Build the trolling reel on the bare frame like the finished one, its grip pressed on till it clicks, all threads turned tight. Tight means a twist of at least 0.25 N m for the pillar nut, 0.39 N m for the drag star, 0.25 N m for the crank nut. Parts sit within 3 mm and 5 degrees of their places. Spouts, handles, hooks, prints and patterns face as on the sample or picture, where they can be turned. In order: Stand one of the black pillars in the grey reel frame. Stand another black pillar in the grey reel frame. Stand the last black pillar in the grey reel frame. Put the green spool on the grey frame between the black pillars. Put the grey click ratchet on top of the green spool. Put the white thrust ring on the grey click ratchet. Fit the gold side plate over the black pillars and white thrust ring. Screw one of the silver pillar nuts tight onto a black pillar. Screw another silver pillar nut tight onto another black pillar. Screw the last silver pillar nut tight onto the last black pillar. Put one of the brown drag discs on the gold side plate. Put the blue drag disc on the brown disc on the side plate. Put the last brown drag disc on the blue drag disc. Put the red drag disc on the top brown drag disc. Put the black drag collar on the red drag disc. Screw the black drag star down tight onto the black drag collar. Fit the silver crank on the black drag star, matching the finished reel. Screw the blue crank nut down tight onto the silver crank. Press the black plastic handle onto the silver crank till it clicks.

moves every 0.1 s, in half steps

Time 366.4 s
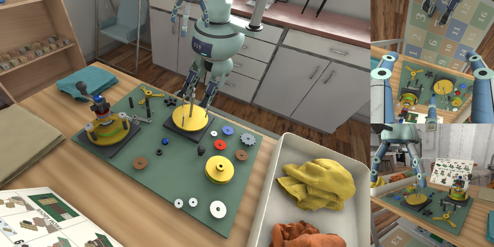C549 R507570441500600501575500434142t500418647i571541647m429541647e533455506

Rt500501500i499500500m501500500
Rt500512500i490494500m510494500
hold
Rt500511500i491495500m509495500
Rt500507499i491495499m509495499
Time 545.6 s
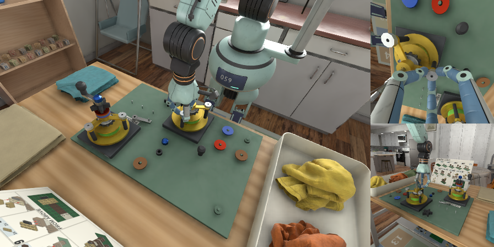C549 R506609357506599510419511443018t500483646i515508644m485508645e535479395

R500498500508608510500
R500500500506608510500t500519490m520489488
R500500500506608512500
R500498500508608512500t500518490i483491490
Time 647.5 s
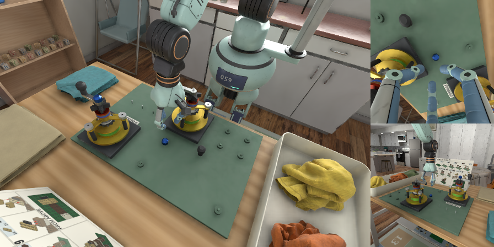C549 R492610346501600501400501492037t500473647i523513647m477513647e530484393

R490578488498496502500
R497560495498498502500
R498536500
R500516500
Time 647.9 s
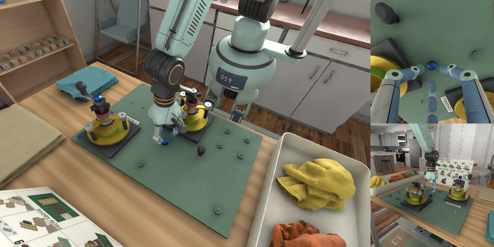C549 R491623345500600500401500490037t500473647i523513647m477513647e526493388

hold
hold
hold
R500506502
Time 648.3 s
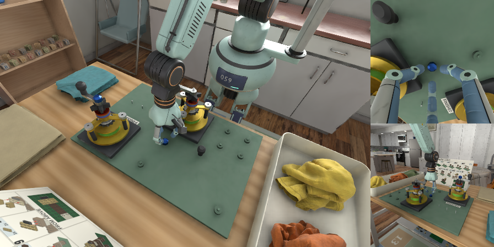C549 R491624345500600500401500490037t500473647i523513647m477513647e526493387

R502516502
R502528502
R502534502t500506500i495497500m505497500
R502530500
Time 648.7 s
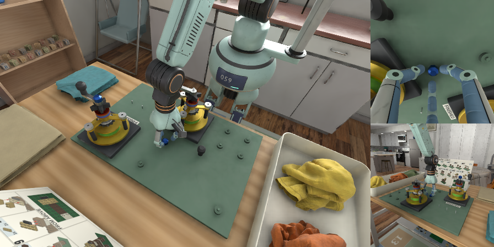C549 R491630345500600500401500490033t500475647i521512647m479512647e524496386

R500520500t500506500
R500510500t500506500i495497500m505497500
Rt500506500i495497500m505497500
Rt500506500i495497500m505497500
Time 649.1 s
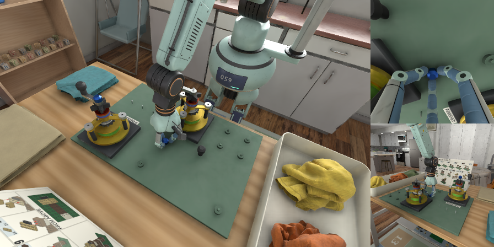C549 R491632345500600500401500490022t500482647i517510647m483510647e524498385

Rt500503498i496498498m504498498
Rt500507496i490494494m510494494
Rt500512493i484490490m516491490
Rt500514493i483490490m517490490
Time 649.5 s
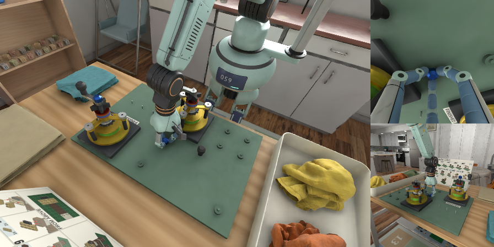C549 R491632345500600500401500490019t500483646i515509646m485509646e524498385

Rm516491491
R500498500t500513494
R500486500
R502472500500498500500
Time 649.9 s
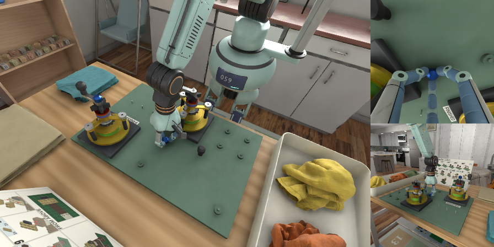C549 R491630345500600500401500490019t500483646i515509646m485509646e524497385

R502446502500492500500
R503424505500484500500
R508412510500462500500
R513410515502440500500
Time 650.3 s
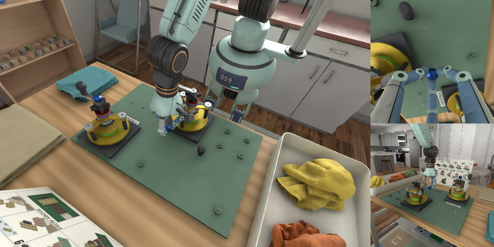C549 R493613347500600499405499468019t500483646i515509646m485509646e529487391

R516426518502424500500
R518448519502418498500
R518462520502416498500
R516468520500416500500
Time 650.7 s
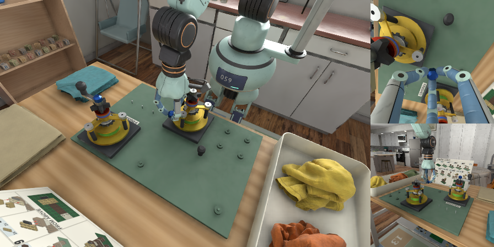C549 R496602351500600500441500419019t500483646i515509646m485509646e534477398

R516470520500416500500
R516470520502416500500
R518472519502414500500
R518472519500418500500
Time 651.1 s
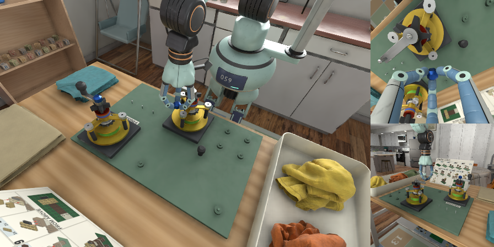C549 R500595355500600500501500400019t500483646i515509646m485509646e538472403

R518472520500416500500
R516472520502416500500
R516472520502416500500
R518470520502414500500
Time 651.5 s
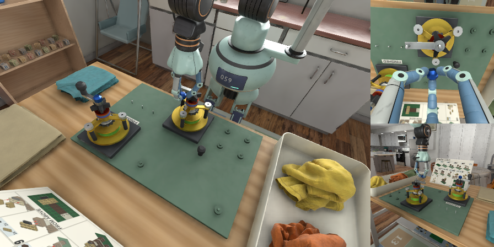C549 R504589360500600500560500420019t500483646i515509646m485509646e543467409

R518470520500414500500
R518470520500414500500
R516472520502418500500
R518472520502416500500
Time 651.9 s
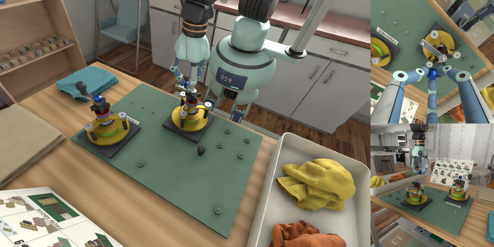C549 R508582364500600500596500473019t500483646i515509646m485509646e548462415

R518472519500416500500
R516474518502418500500
R516478520502416500500
R516484520502416498500
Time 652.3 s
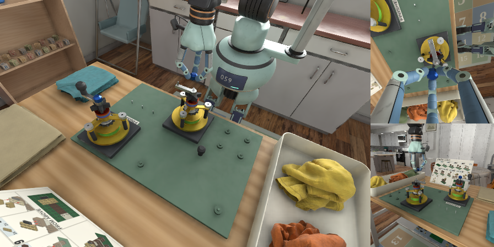C549 R511577369500600500594500535019t500483646i515509646m485509646e553459421

R515498516500432498500
R512512511500446500500
R505522507500470500500
R502524502
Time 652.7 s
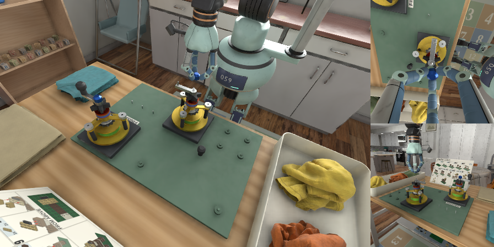C549 R513580371500600500577500564019t500483646i515509646m485509646e553458422

R500516500
hold
hold
hold
hold
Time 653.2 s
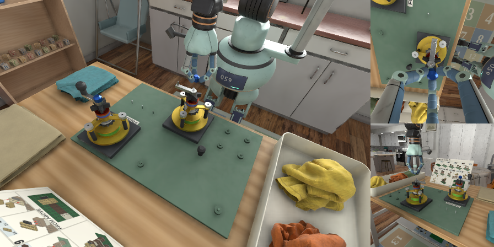C549 R513581371500600500577500563019t500483646i515509646m485509646e552459421

R498512498
R498524498502500502500
R499528496
R499528496502500502500
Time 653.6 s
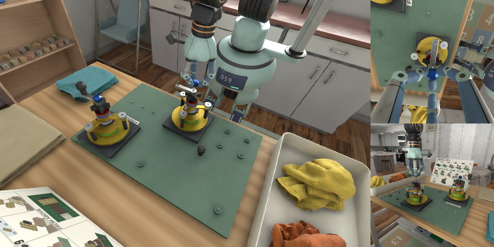C549 R513586370499600501577500563019t500483646i515509646m485509646e551460418

R498522498
R500516500
R500514500i483491490m515490491
R500514500
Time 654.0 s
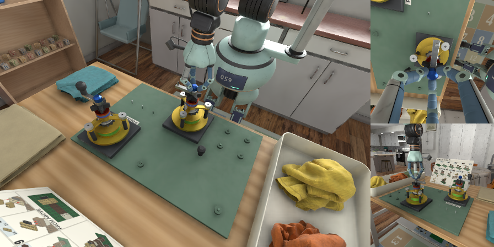C549 R513590370499600501577500563019t500483646i515509646m485508646e549462415

hold
R500502500
hold
hold
R500502500498526498500t500512495i484492492m514492493
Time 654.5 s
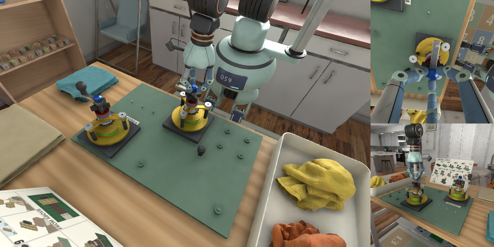C549 R513591370499600501579500562019t500483646i515509646m485508646e549462415

R500504502497558497500t500511495i485493492m513493493
R500504502498584500500t500510496i486493493m512493494
R500502500500600500500t500509496i487494494
R500502500498606498500i488494494m511493494
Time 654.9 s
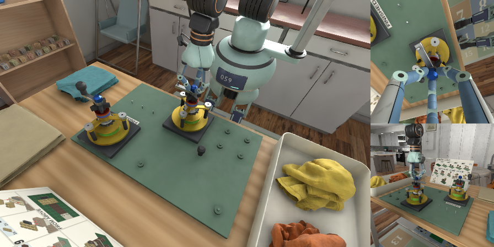C549 R513591370500600500600500501019t500483646i515509646m485509646e548462415

R500504500498610500500
R500504500500612500500i488494494m511494495
R500502500500612498500
R500504500500608498500
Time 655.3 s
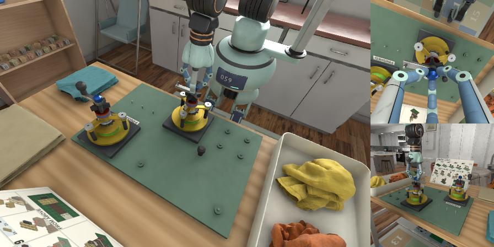C549 R513591370500600500568500427019t500483646i515509646m485509646e548462415

R500504500500610500500m511493494
R500502500500612500500
R500504500500610500500
R500504500500608500500
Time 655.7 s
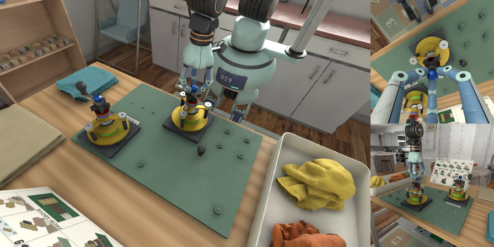C549 R513591370500600500493500400019t500483646i515509646m485509646e548462415

R500502500498610500500
R498502500498612500500i487493493m512493494
R498504500500610500500t500510496
R498504500500610500500
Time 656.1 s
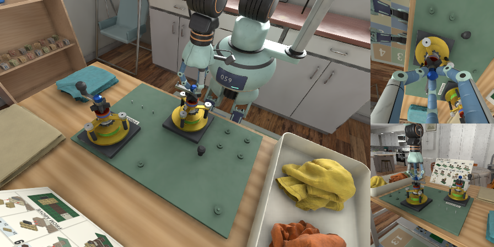C549 R513591370500600500422500437019t500483646i516509646m485509646e548462415

R498502500498610500500
R498502500498612500500
R498504500500610500500
R498504500500610500500
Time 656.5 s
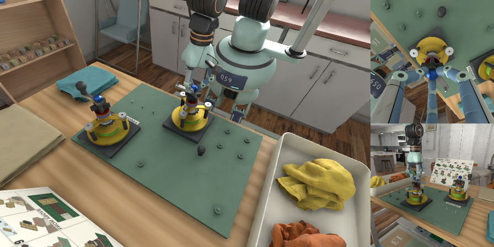C549 R513591370500600500401500516019t500483647i515508646m485509646e548462415

R498502500500610500500t500510496i487495494m510493495
R498502500498610500500
R500504500498610500500
R500504500500612500500
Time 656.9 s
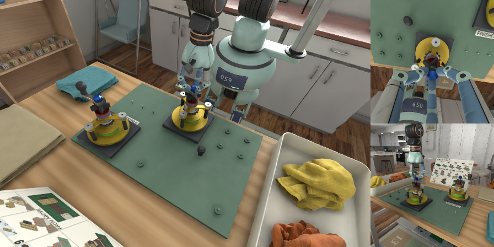C549 R513591370500600500444500583019t500483647i515509646m484508646e548462415

R498502500500610500500t500509496i489494495m511494495
R500502502500610500500
R500504502500608500500
R500504500500592500500i489495495m510495495
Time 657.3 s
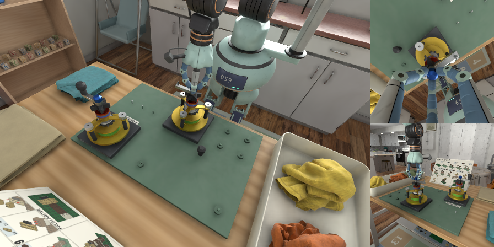C549 R513591370500600500521500598019t500483647i515509646m484509646e548462415

R500502500500570500500t500506498i492496497m508496497
R500502502500540500500t500502499i497499499m503498499
R500500502t500499500i501500500m499500500
Rt500497500i503502500m497501500
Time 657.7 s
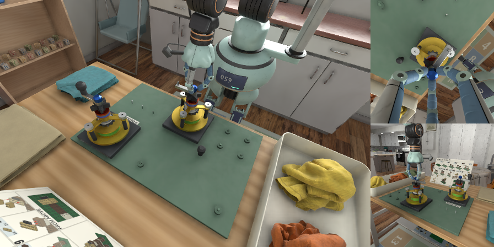C549 R513591370500600500544500590022t500481647i516509647m483509647e548462415

Rt500495500i504503500m496502500
Rt500493500i506504500m494504500
Ri504502500m496503500
Rt500497500
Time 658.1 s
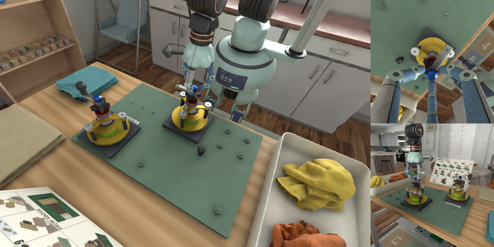C549 R513591370500600500544500590033t500475647i521512646m479512647e548462415

R500500500500492500500
R500500500500468500500t500501500
R500500500500440500500
R500500500500414500500
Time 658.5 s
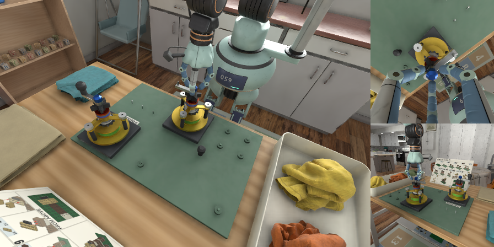C549 R513591370500600500522500598034t500475647i522512646m478513647e548462415

R500500500500398500500
R500500500500394500500
R500500500500390500500
R500500500502390500500
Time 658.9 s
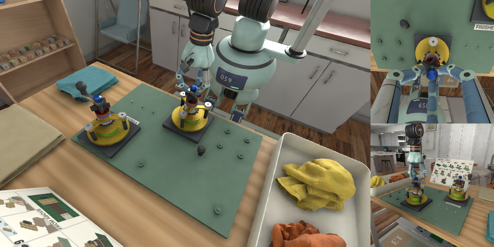C549 R513591370500600500437500577034t500475647i522512646m478513647e548462415

R500500500502390500500
R500500498500394500500
R500500500500390500500
R500500500500390500500
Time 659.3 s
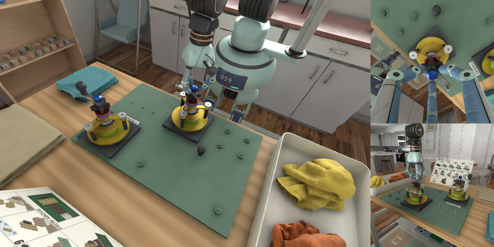C549 R513591370500600500400500507034t500475647i522512646m478513647e548462415

R500500500500390500500
R498500500500390500500
R500500500500390500500
R500500500500392500500
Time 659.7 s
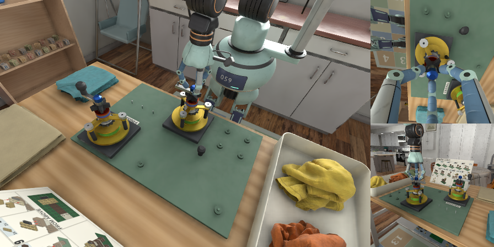C549 R513591370500600500428500431034t500475647i522512646m478513647e548462415

R500500500500390500500
R500500500500390500500
R500500500500392502500
R500500500500390502500
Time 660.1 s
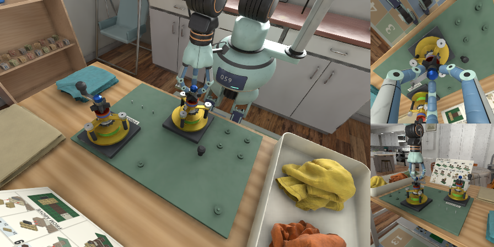C549 R513591370500600499502499400034t500475647i522512646m478513647e548462415

R500500500502390500500
R500502500502392500500
R500502500500392500500
R500500500500390500500
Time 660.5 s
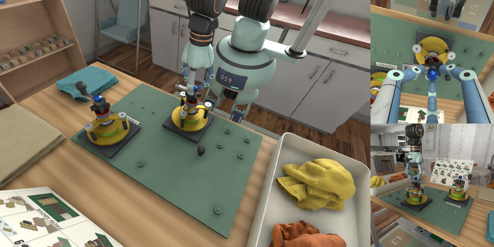C549 R513591370500600500567500426034t500475647i522512646m478513647e548462415

R500498500500390502500
R500500500500392502500
R500500500502392500500
R500500500502390500500
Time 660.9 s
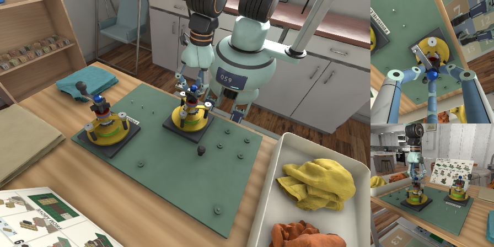C549 R513591370500600500599500510034t500475647i522512646m478513647e548462415

R500500500500396500500t500506500i496498500m505497500
R500500500500414500500
R500500500500438500500t500506500i496498500
R500502500500466500500t500504500i496498500m504498500
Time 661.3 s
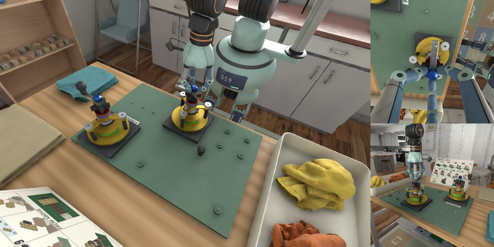C549 R513591370500600500578500562024t500481647i518510647m482510647e548462415

R500502500500498500500t500505498i494497498m506497497
R500502500500532500500t500513493i484491491m517490490
R500502500500562500500t500518490i480488487m522487486
R500500500500586500500t500512494i486492492m515490492
